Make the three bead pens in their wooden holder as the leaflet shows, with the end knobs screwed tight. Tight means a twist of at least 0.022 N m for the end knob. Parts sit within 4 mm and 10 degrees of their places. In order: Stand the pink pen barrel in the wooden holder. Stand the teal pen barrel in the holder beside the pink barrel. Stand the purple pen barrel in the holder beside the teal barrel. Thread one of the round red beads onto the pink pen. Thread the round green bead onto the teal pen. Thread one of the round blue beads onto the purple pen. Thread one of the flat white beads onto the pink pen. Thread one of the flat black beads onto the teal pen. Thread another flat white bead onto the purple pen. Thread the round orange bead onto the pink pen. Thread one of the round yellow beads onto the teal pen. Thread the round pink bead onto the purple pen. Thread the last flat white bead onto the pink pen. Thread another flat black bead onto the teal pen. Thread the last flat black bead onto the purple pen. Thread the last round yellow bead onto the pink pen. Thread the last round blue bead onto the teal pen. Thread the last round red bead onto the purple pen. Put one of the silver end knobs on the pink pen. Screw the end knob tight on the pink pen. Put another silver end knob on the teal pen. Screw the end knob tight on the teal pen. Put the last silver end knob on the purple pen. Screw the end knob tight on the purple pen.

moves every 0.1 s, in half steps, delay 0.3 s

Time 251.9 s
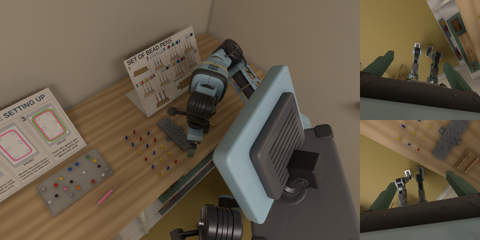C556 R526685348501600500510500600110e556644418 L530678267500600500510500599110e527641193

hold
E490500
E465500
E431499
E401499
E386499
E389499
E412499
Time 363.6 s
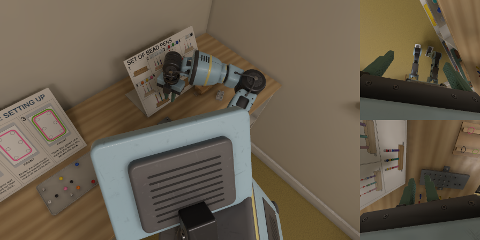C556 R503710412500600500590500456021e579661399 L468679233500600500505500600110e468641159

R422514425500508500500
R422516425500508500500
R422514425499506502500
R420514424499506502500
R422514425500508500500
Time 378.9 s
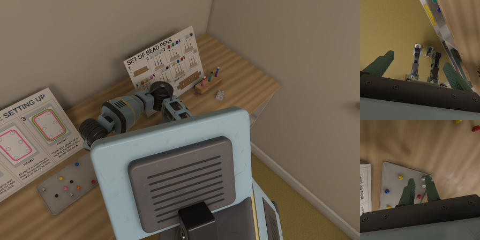C556 R440725342501600500596499472024e496685399 L468678234500600500505500600110e468641159

R431516430
R444518441
R462524462
R479522480
R490510492
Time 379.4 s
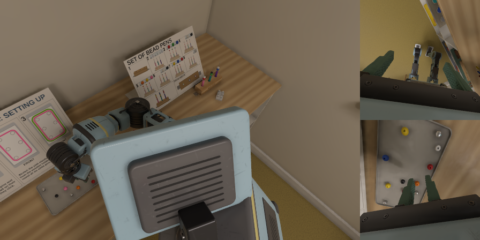C556 R421730322501600500596499472024e474688379 L468678233500600500505500600110e468641159

R498502499
hold
hold
hold
R500518500
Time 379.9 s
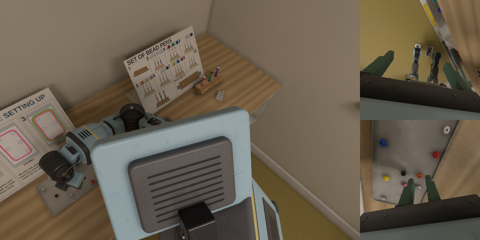C556 R417733318500600500596500472024e470690373 L468678234500600500505500600110e468641159

R500534500
R499536502
R497526501
R500516500
hold
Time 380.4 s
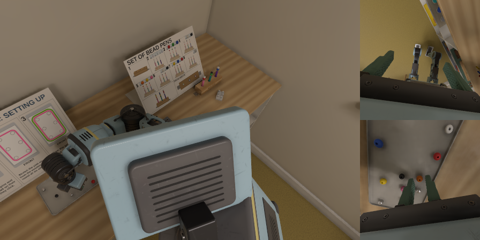C556 R417738318500600500596500472024e470692373 L468678233500600500505500600110e468641159

hold
R500498500500500500476
hold
hold
hold
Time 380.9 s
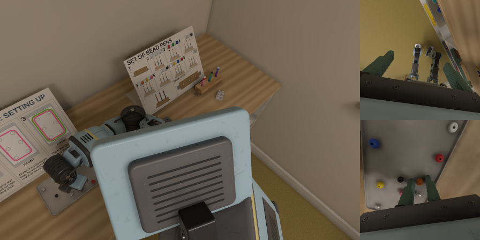C556 R417741318500600500596500472024e471693373 L468678233500600500505500600110e468641159

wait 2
R499478502
R504456506
R525446525
R549452548
R564462566
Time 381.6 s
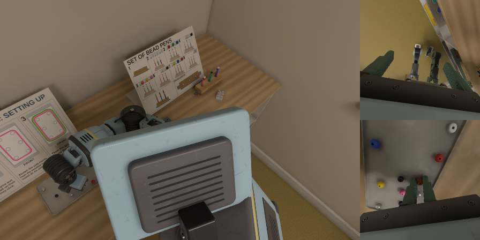C556 R417739318500600500596500472014e470693373 L468678234500600500505500600110e468641159

R570476572
R572484575
R574484576
R574484576
R574484576e592474559
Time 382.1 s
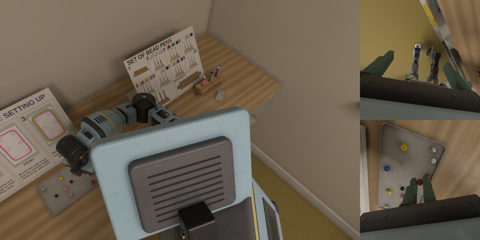C556 R431727333499600500596501472014e485687391 L468678234500600500505500600110e468641159

R574484576
R572484575
R572484575
R572482575500500500500
R574482576
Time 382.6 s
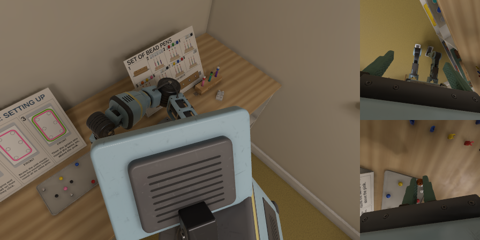C556 R451722354500600500596500472014e511681406 L468678234500600500505500600110e468641159

R572482575
R572484575
R572484573
R574482574e607474484
R572482575
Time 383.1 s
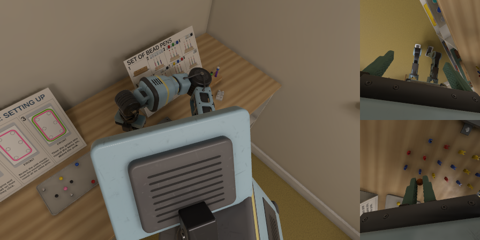C556 R469718373499600500596501472014e536674411 L468678234500600500505500600110e468641159

R572484575
R572484575
R572482575e577488467
R572482575e570498467
R572484575
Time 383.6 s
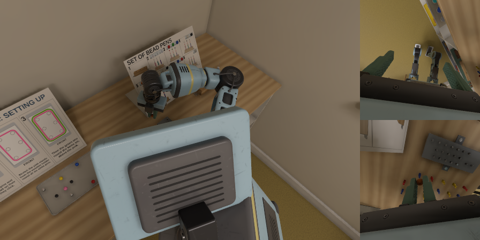C556 R489713394500600500596500472014e565666406 L468678234500600500505500600110e468641159

R574484574
R572482573
R572482575
R572484575e525502481
R572484575e520504486
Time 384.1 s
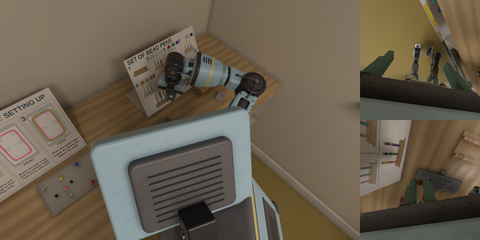C556 R508708414500600500596500472014e584664396 L468678234500600500505500600110e468641159

R572484575e515500488
R572482573500500500500e510494491
R572482573e503498497
R572484575e496480499
R565488571e492468499
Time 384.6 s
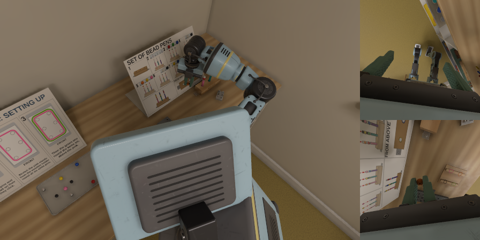C556 R528703435500600500596500472014e591663391 L468678234500600500505500600110e468641159

R557492562
R540506543
R521518524
R507516511
hold
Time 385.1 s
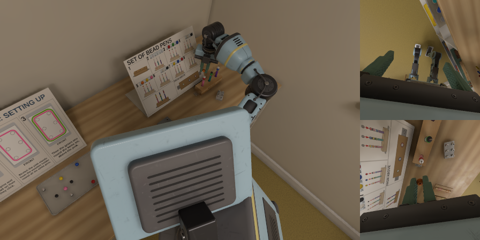C556 R547700454499600499596500472014e589659391 L468678233500600500505500600110e468641159

hold
hold
R497500501
R495502503
hold
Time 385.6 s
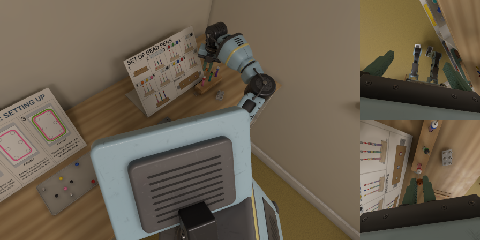C556 R550702458500600500596500472014e589660392 L468678233500600500505500600110e468641159

R499504502
R500506500
R500508500
R500508500
R500506500
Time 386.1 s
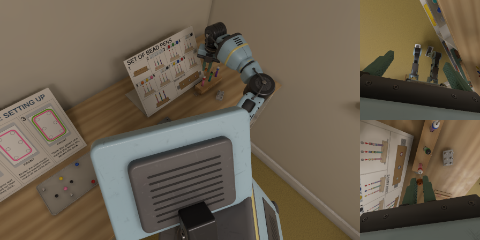C556 R549703458500600500596500472014e588660392 L468678233500600500505500600110e468641159

R500504500
hold
hold
hold
R500520500
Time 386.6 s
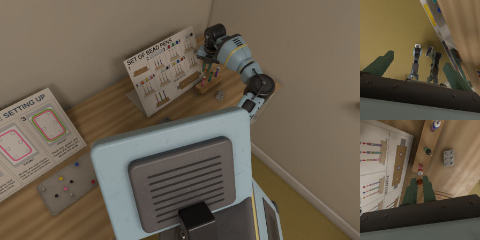C556 R549705458500600500596500472014e589660392 L468678234500600500505500600110e468641159

R500538500
R502542501
R502534501500500500511
R500520500
hold
hold
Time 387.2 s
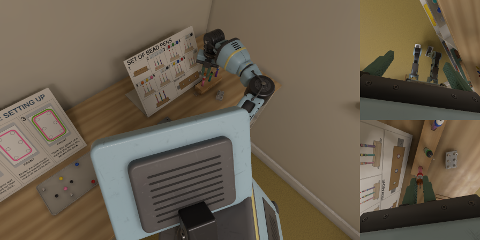C556 R549713458500600500596500472020e590663392 L468678234500600500505500600110e468641159

hold
hold
R500478500e497498501
R499454497e495488503
R487440487e496482499
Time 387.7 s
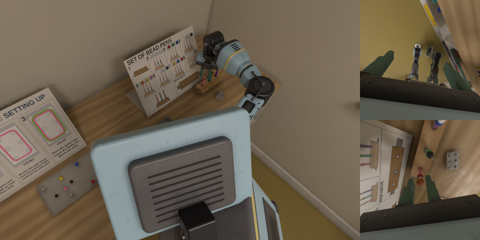C556 R549714458500600500596500472025e590663392 L468678233500600500505500600110e468641159

R474442476e499482496
R452470456
R431502441
R424516432
R422518431
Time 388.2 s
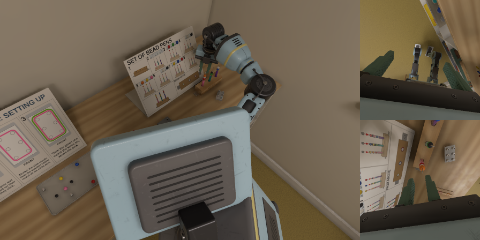C556 R545701454500600500596500472025e589660392 L468678233500600500505500600110e468641159

R422520431e490508509
R422520431e485510514
R422520431e480504516
R422518431e471504522
R422518431e464506526
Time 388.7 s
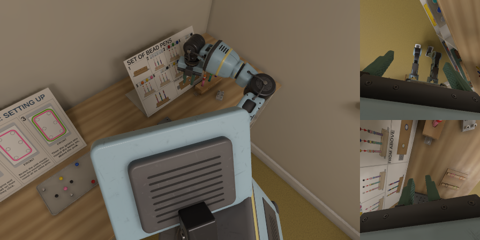C556 R524706435500600500596500472025e589659392 L468678233500600500505500600110e468641159

R422520431e457506528
R422520431e452508530
R422518431e445510532
R422518431e436514533
R422520431500500500500
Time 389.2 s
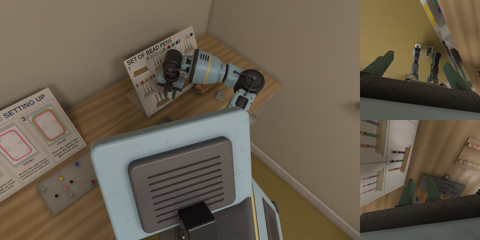C556 R501712414500600500596500472025e577661400 L468678233500600500505500600110e468641159

R424520432
R424520432
R423518429
R422518431
R424520432
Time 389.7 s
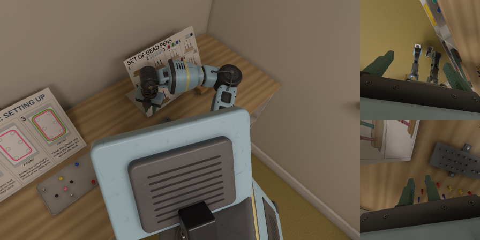C556 R482716397500600500596500472025e561665407 L468678234500600500505500600110e468641159

R422520431
R422518431
R424518432
R424520432e396536475
R423520429e397532467
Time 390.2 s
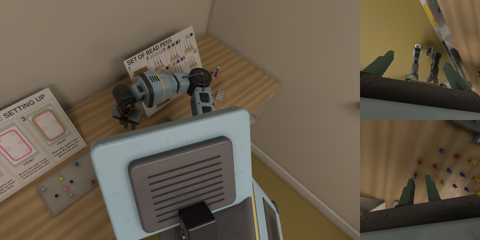C556 R461722378500600500596500472025e533675411 L468678234500600500505500600110e468641159

R423518429e405526463
R424520432
R428520438
R438520445
R457524460
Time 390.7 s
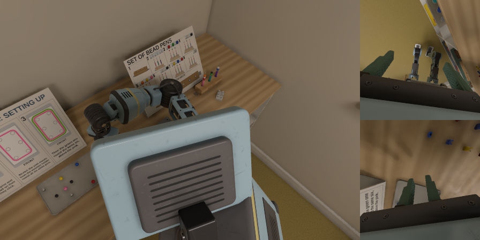C556 R438727357500600500596500472025e500686401 L468678233500600500505500600110e468641159

R474524476
R489516490
hold
hold
hold
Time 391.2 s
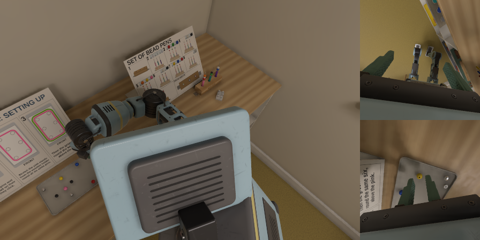C556 R427733347500600500596500472025e489690393 L468678234500600500505500600110e468641159

hold
R499516502
R499534502
R499536502
R500526500
R500514500
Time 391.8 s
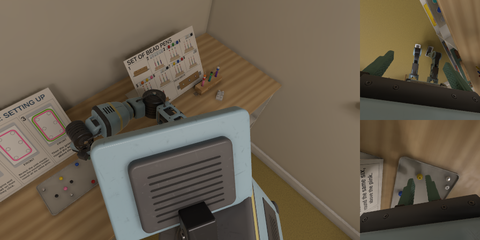C556 R427736347500600500596500472025e489691393 L468678233500600500505500600110e468641159

hold
hold
R500500500500500500475
hold
hold
hold
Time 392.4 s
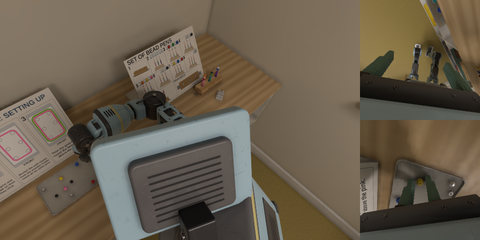C556 R427740348500600500596500472025e490693393 L468678233500600500505500600110e468641159

hold
hold
R502476501
R508454507
R529444527
R555450548
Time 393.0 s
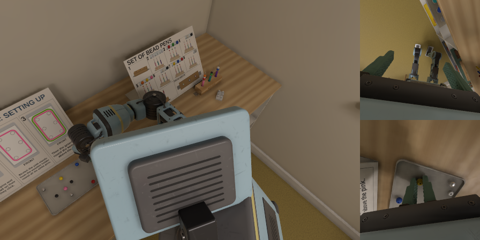C556 R427740348500600500596500472014e490693393 L468678234500600500505500600110e468641159

R573462565
R580474569
R581480572
R581482572
R581480572
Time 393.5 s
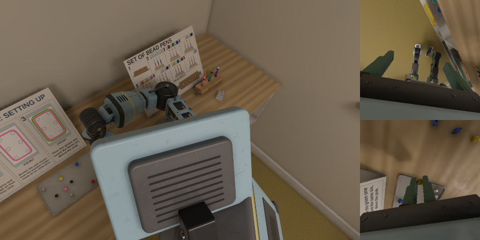C556 R442727361499600500596501472014e506686404 L468678234500600500505500600110e468641159

R581482572
R581480572
R581480572
R581480572e608456492
R581482572
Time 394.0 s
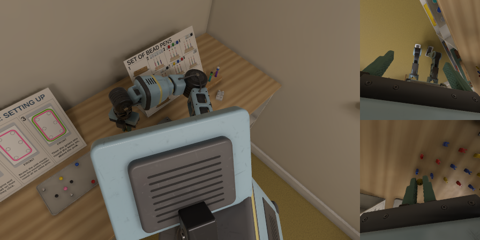C556 R462722379500600500596500472014e529677410 L468678234500600500505500600110e468641159

R581482572
R581482572
R581480572e585476468
R581480572e579484466
R581480572e567486466
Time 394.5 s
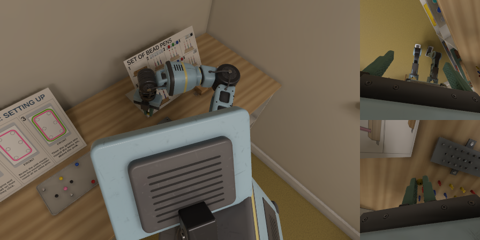C556 R484717399500600500596500472014e559665407 L468678234500600500505500600110e468641159

R581482572e560488466
R581482572e551492469
R581480572e544494471
R581480572e536496474
R581482572
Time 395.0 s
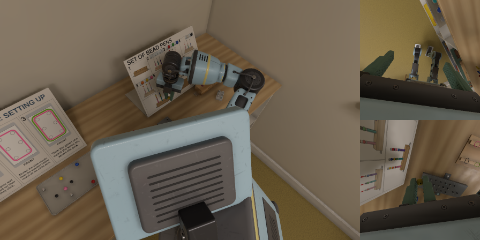C556 R506711419500600500596500472014e580660398 L468678233500600500505500600110e468641159

R581482572
R582482570
R579480571
R581480572e503502497
R581482572e497506503
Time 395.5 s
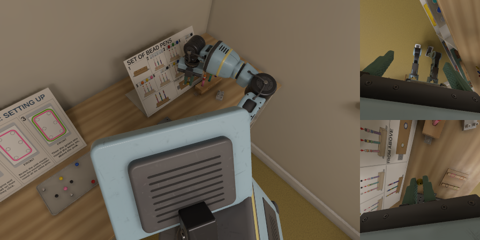C556 R529706439500600500596500472014e589658391 L468678234500600500505500600110e468641159

R579482571
R574484567
R566492560
R545506543
R525518525
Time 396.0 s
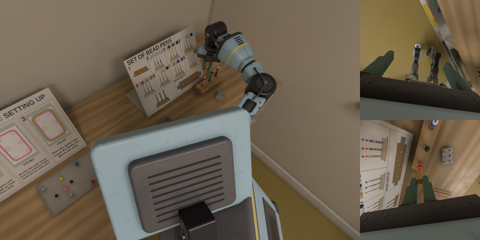C556 R551701458500600499596500472014e589658391 L468678234500600500505500600110e468641159

R511514512
hold
hold
R498500499
hold
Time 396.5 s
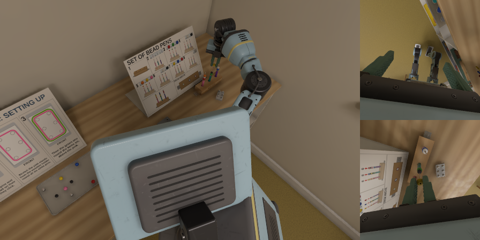C556 R560702467500600500596500472014e585659394 L468678234500600500505500600110e468641159

R500504500
R500506500
R500506500
R500508500
R500508500
R500506500
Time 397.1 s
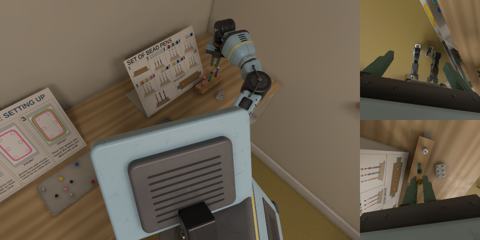C556 R560703467500600500596500472014e585659394 L468678233500600500505500600110e468641159

R500504500
hold
hold
hold
R499518502
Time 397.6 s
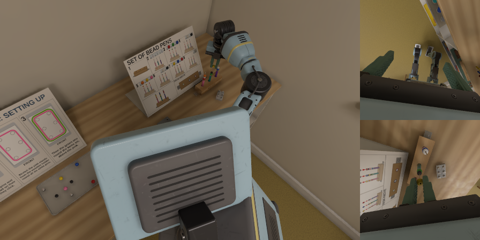C556 R560705467500600500596500472014e586659394 L468678234500600500505500600110e468641159

R499538502
R497544503
R497538503499500502511
R499520502
R500506500
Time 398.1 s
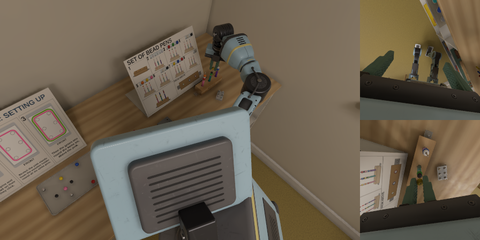C556 R560711467500600500596500472014e586662394 L468678233500600500505500600110e468641159

Re502508501
hold
hold
hold
R500478500
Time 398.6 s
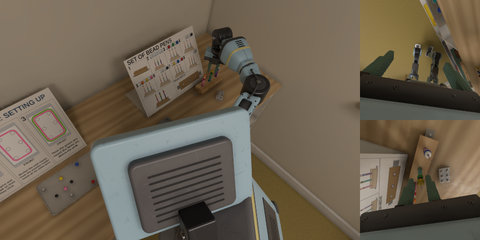C556 R559713467499600500596501472025e586663395 L468678233500600500505500600110e468641159

R499454497
R487440487
R474440472
R451468452
R431498434e523502482
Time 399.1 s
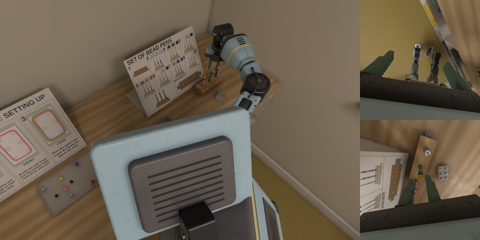C556 R558705466500600500596500472025e586660394 L468678234500600500505500600110e468641159

R423512427e519508487
R421514427500500500500e514504490
R423516427e506502496
R422516425e497502503
R421516427e494502506
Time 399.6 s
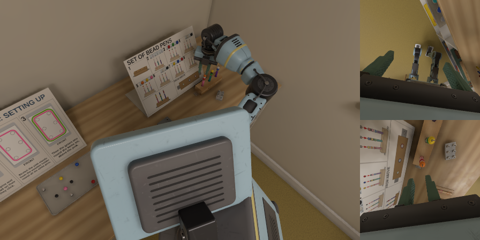C556 R541703449500600501596500472025e591658390 L468678234500600500505500600110e468641159

R421516427e488502511
R421516427e480502516
R421514427e474502521
R424514426e466502524
R424516426e459504528
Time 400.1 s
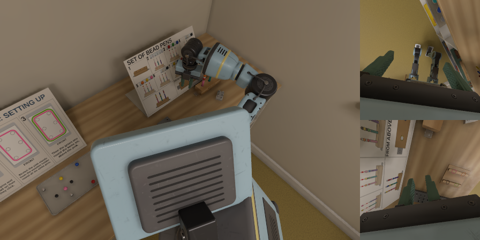C556 R522707431500600501596500472025e589659391 L468678234500600500505500600110e468641159

R423516427e449504531
R423514427e444510534
R423514427
R423516427
R423516427
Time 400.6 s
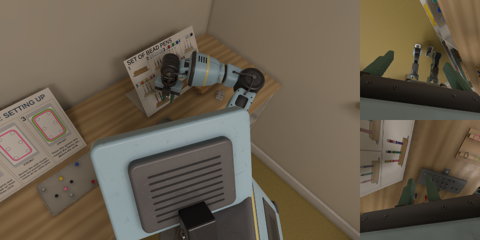C556 R501711410500600500596500472025e579659398 L468678233500600500505500600110e468641159

R423514427
R424514426
R422514425
R423516427
R423516427
